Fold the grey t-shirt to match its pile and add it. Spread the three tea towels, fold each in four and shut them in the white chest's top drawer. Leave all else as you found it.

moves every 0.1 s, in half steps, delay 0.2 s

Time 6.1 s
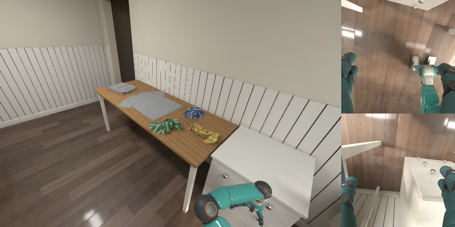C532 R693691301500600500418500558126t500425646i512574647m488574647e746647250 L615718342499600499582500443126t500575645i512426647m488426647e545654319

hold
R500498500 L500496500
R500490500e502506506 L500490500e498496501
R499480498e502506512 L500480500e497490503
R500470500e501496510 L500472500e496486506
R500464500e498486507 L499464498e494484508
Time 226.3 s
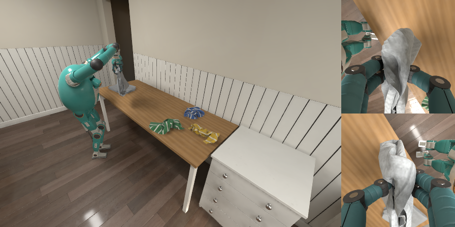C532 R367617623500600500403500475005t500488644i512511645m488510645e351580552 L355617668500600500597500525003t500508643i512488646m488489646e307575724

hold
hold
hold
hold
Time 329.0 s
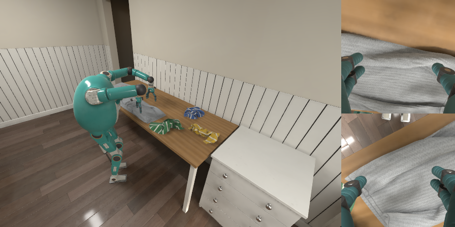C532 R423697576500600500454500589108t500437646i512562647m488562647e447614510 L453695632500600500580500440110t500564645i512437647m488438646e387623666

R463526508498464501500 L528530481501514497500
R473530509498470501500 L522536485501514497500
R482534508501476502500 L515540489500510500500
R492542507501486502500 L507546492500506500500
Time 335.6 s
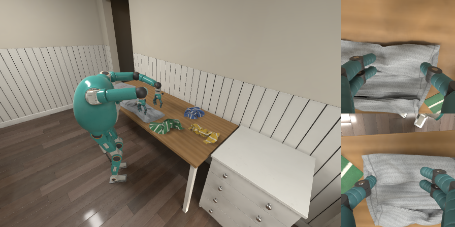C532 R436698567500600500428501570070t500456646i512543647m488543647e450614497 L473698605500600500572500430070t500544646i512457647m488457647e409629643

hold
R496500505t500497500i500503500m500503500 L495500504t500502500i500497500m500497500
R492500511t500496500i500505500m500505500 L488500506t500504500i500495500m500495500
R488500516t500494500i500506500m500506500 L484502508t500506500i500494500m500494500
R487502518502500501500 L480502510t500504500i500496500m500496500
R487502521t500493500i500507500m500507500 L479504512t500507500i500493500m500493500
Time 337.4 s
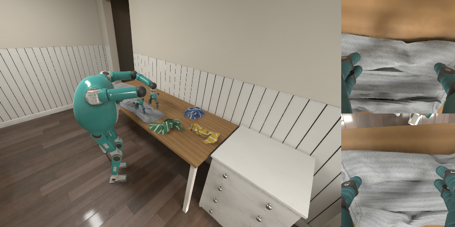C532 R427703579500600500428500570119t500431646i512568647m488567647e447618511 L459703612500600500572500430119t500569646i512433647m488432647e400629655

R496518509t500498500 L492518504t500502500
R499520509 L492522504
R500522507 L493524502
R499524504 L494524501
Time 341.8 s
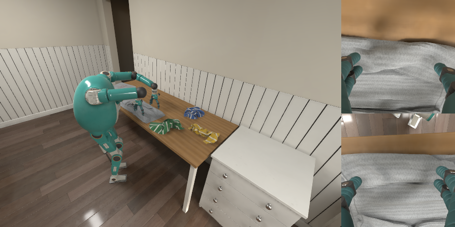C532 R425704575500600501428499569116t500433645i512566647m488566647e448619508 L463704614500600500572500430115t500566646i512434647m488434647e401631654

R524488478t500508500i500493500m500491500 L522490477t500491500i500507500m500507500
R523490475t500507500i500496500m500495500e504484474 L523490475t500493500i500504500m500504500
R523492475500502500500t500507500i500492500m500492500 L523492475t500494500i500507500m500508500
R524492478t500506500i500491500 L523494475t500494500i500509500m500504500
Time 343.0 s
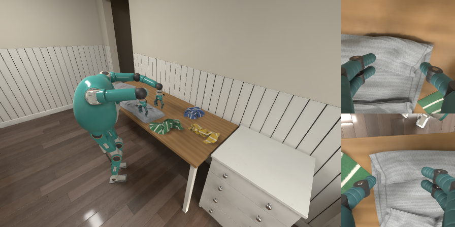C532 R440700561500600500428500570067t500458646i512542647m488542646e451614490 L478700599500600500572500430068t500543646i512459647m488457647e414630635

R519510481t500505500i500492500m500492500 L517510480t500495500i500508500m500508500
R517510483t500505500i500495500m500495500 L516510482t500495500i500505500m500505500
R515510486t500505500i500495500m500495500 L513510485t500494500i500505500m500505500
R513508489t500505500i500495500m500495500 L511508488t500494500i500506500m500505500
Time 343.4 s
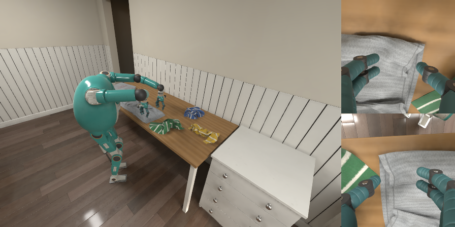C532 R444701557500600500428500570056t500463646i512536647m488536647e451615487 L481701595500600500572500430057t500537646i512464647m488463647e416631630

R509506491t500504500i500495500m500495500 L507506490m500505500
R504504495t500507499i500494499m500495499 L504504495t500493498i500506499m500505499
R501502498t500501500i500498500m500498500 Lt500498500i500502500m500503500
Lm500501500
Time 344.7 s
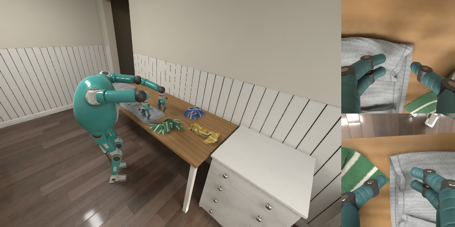C532 R448706553505600495429507570039t500472646i512527647m488528647e452617487 L487706590505600495570493429038t500528646i512473647m488473647e417636625

R504510495497500498500 L508508496496502495500
L505504496
L501502498498500499500
hold
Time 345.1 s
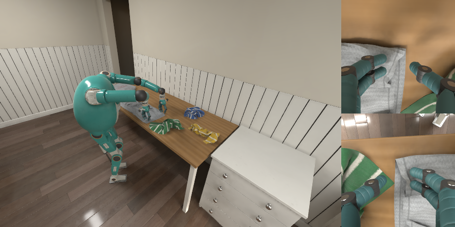C532 R449709551509599491429512569037t500473645i512526647m488527646e452617489 L489709589509599492567488427036t500527645i512474647m488474647e417637625

hold
R500502500502500501500 L500502500503500502500
R503504500505500504500 L501504498505500506500
R503508500509500509500 L502508497510500510500
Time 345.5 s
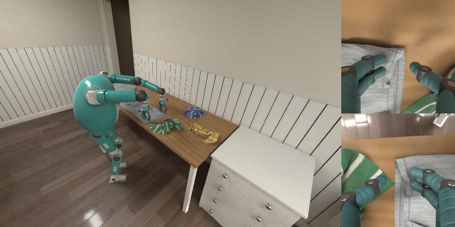C532 R449709551508599491429512569037t500473645i512527647m488527646e452617489 L489709589509599491567487427036t500527646i512474647m488474647e417637625

R501512498512500514500 L502512497512500514500
R502514497512498514500 L504514495512500514500
R502514497513498512500 L504512495513500512500
R504514498512500511500 L502514497512500511500
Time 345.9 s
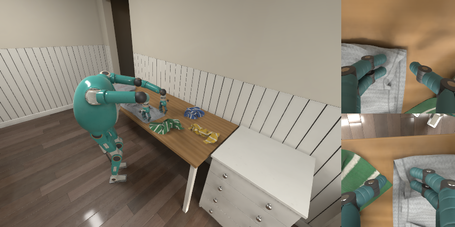C532 R449711551501600498428502570037t500473645i512526647m488527646e452620483 L489711589501600498568498427036t500527646i512474647m488474647e420638612

R501516498510500510500 L498514499509500509500e500508398
R501514498508500506500 L497508500506498505500e497506436
R501510498505500504500 L498502503e497502473
hold
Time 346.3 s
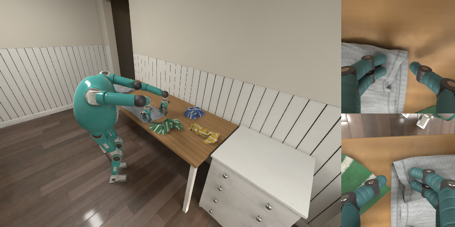C532 R450714551493600506428491569037t500473645i512526647m488527646e452624478 L489714588493600506568509427036t500527646i512474647m488474647e421639594

R499500502502500501500
hold
R500500500
hold
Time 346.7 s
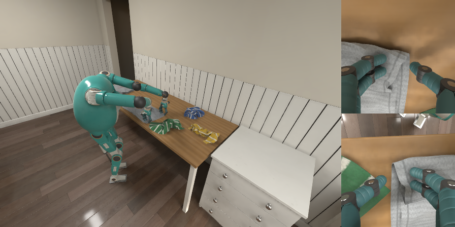C532 R450715551492599508428488569037t500473645i512526647m488527646e451625478 L489714588493600507568509427036t500527646i512474647m488474647e421639593

hold
R500502500 L500502500
R500504500 L500506500
R500506500 L499508502
R499506502 L499508502
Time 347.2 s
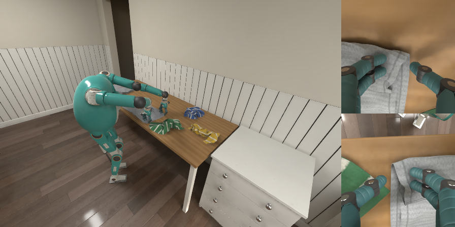C532 R450716551492599508428488569037t500473645i512526647m488527646e451625478 L489714588493600507568509427036t500527646i512474647m488474647e420640592

R499508502 L497506500
R500508500 L497506500
L499506502
hold
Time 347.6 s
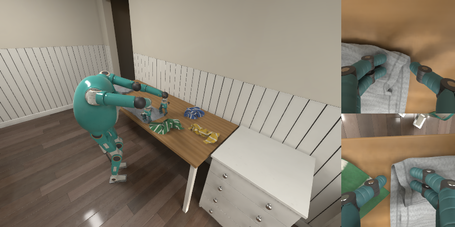C532 R450716551492599508428488569037t500473645i512526647m488527646e451626478 L489716588493600507568509427036t500527646i512474647m488474647e420640592

hold
Rt500499501
hold
Rt500498501
Rt500501501i500497500m500498500 Lt500498500i500502499m500502500
Rt500503499i500497499 L503502500t500495499i500504499m500504499
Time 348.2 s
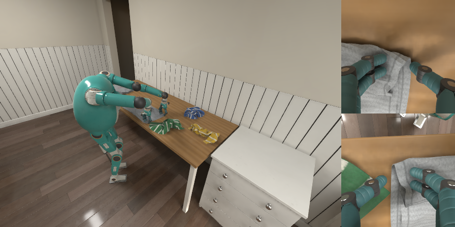C532 R450716551492599508428489569036t500473645i512526647m488527646e451626478 L488716589493600507568510427036t500527646i512474647m488474647e420641593

R497506500t500509498i500493498m500493499 L500504500t500489497i500509498m500508498
R497504500t500515495i500489497m500489497 L500506500t500486495i500512497m500511497
Rt500512496 L500506500t500491497i500508498m500508498
R500502500t500494502i500504501m500503501 Lt500498500i500504500m500503500
R500504500t500489504i500508503m500508503 L500504500t500502502i500500501m500500501
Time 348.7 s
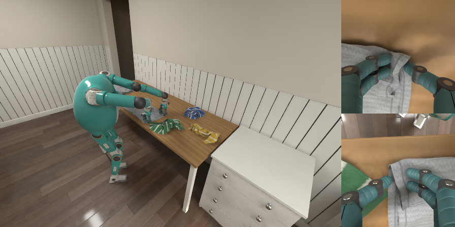C532 R449717551492599508428488569014t500486641i512517644m488517644e452626478 L488717589493600507568510428013t500514642i512484644m488483644e420641592

Ri500510503m500509503 Lt500503502i500499501
R500506500t500494502i500507502m500507502 L498506499t500503502i500499501m500499501
Rt500494502i500505501 Li500498501
Rt500493502i500504501 L501508498t500502501m500498501
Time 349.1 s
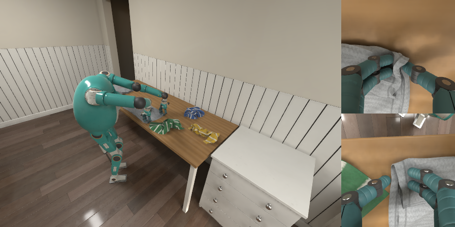C532 R449717551492599509428488569028t500479644i512524647m488524647e451626478 L488717589493600507568510427015t500516643i512484645m488484645e420641592

R501506498 L501508498t500502501m500498502
Rt500496502i500499500m500499500
Rt500500501i500497499m500497499 Lt500503501i500497501m500497501
Rt500506499i500492498m500492498 L501506498t500504501i500496501m500496501
Rt500511496i500488496m500488496 Lt500506502i500494502m500495502
R501504498t500511496i500489497m500489497 Lt500503502i500497502m500498502
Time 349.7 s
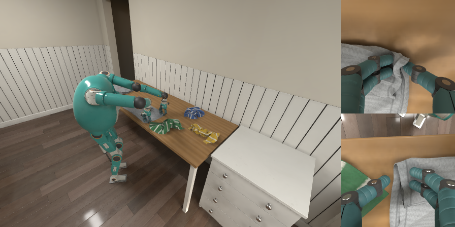C532 R449717551492599509428488569030t500479644i512526647m488525647e451626478 L488717589493600507568510427016t500517644i512484645m488484645e420641592

Rt500511497i500490498m500490498 L500504500t500503502i500497502m500498502
R503502500t500506499i500494499m500494499 Lt500503502m500498502
R502504501t500502500i500497500m500497500 Lt500504501m500497502
Rt500499502i500500501m500499501 Li500497502
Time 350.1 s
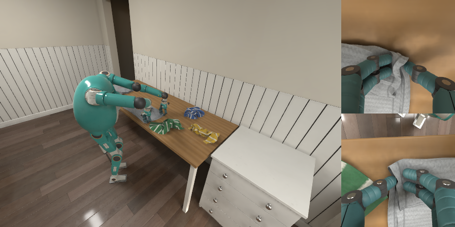C532 R449717551492599508428488569005t500491641i512513644m488513644e451626478 L488717589493600507568510427019t500518645i512482646m488482646e420641592

R500504500t500497502i500501502m500501502 Lm500497501
R500506500t500497502i500502502m500502502 Lt500503500i500497501m500497501
hold
Rt500498501 Lt500499500i500500501m500500501
Rt500498501m500503501 Lt500495499i500504499m500503499
R500506500t500495502i500504502m500504502 Lt500489497i500508498m500507498
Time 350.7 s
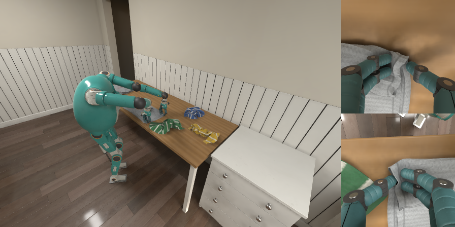C532 R449717551492599509428488569006t500489643i512512644m488512644e451626478 L488717589493600507568509427023t500522645i512481647m488482647e420641592

Rt500494502i500505502m500505502 L500508500t500485494i500512496m500511496
Rt500496502i500503502m500503502 Lt500488495m500510496
Rt500496502 L501506498t500490496i500509497m500510497
R501506498t500496502i500502502m500503502 L501506498t500496499m500506499
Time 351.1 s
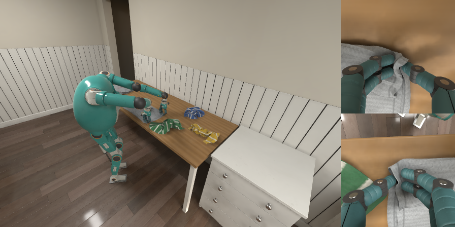C532 R449717551492599509428488569009t500487644i512513645m488513645e451626478 L488717589493600507568510428003t500510642i512490644m488489644e420641592

Rt500495502i500503502m500503502 Lt500498500i500503499m500503500
R500506500t500495502i500503502m500503502 L500506500t500500501i500501500m500501500
Rt500495502i500503502m500503502 Lt500502502i500500501m500500501
Rt500498502i500500502m500501502 L500508500
Rt500503499i500498499m500498499 Lt500497499i500503499m500503500
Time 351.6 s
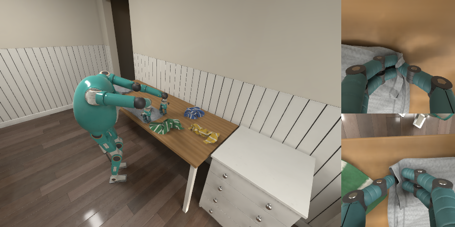C532 R449717551492599509428488569011t500486645i512514646m488513646e451626478 L488717589493600507568510427000t500509643i512492644m488492644e420641592

R500506500t500509497i500493498m500493498 Lt500495498i500504499m500504499
Rt500516493i500488495m500488495 L501508498t500489495i500509497m500509497
Rt500518491i500486494m500486494 Lt500485493i500512495m500512496
Rt500517491i500486494m500486494 L501506498t500485492i500513494m500512495
R501506498 Lt500485492m500512495
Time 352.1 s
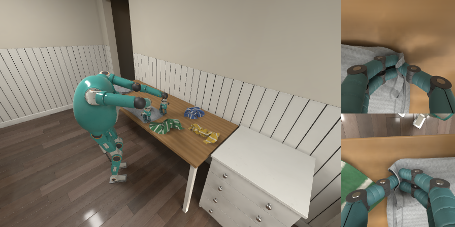C532 R449717551492599509428488569000t500495642i512507644m488507644e451626478 L488717589493600507568510427000t500507642i512494644m488493644e420641592

Rm500488495 Lt500485492i500513495m500512495
R501506498
Rt500514492i500488495m500488495
Li500513494m500512495
L498508499
Ri500487494 Lt500484492
hold
Lm500513495
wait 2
R501504498 L501504498t500484491e501500518
R500498500498500499500 L503500500e504496538
R499490502497500498500 L502492501498502499500i500514494m500513494e504490552
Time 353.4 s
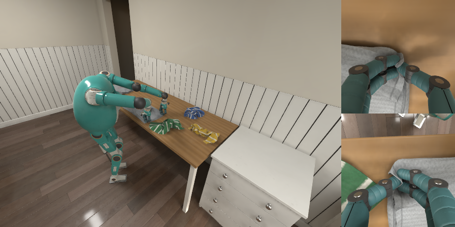C532 R449717551492599509428488569000t500496642i512506644m488506644e451626478 L488717589493600507568510427000t500507643i512494645m488494644e420641594

R498482503495500496500 L498482503497502498500e501484560
R498476503495502496500m500489495 L496476505497500498500e499480556
R495478504497502498500t500514492 L494478505497500498500t500483491i500514493e498484543
R495480504497500498500m500489495 L495480504e498486536
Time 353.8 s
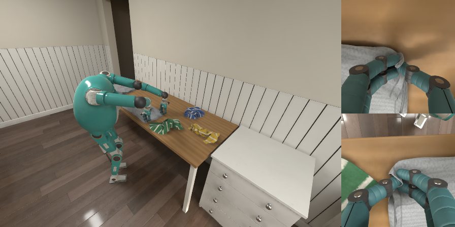C532 R449714552494600506428491569000t500496642i512505644m488504644e452623480 L488714589494600506567508427000t500507643i512494645m488495644e421638605

R496476505495500496500 L498476503497500498500e498484530
R496484502 L496486502m500513494
R499486502498500499500 L498486503
L497494500
